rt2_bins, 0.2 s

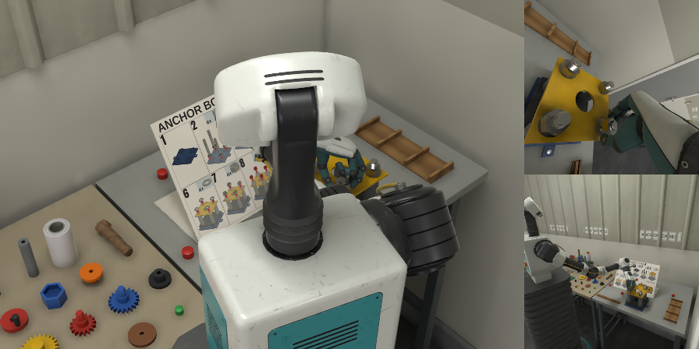R 515 -361 157, -28 -2 -96, -15 -99 7, 32, tips 15 23 125, 16 71 128, 2 69 126, -10 40 66, -21 39 59. Base. Camera -539 243 1237, 70 -28 -66, -39 -92 -2

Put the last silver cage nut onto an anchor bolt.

0 128 128 128 129 120 128 67 128 115 128 131 141 126 130 144 127 128 128 128 128 128 128 128 128 128
